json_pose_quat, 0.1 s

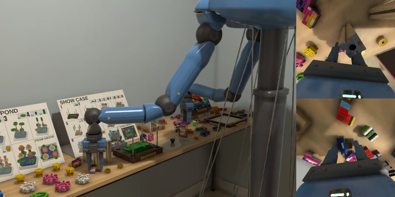R 520 -190 26, -1 0 -100, -88 47 1, 52. L 327 667 27, 0 0 -100, -66 -75 0, 39. Base. Camera -763 1393 603, 71 -68 -21, -69 -72 0
{"right": {"position": [0.520, -0.190, 0.026], "rotation": [0.004, 0.514, -0.858, -0.001], "gripper": 0.052}, "left": {"position": [0.327, 0.667, 0.027], "rotation": [0.001, 0.935, -0.355, 0.000], "gripper": 0.039}, "base": [0.000, 0.000, 0.000]}

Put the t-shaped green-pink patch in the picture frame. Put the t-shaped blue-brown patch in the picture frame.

{"right": {"gripper": 0.031}, "left": {"gripper": 0.033}}
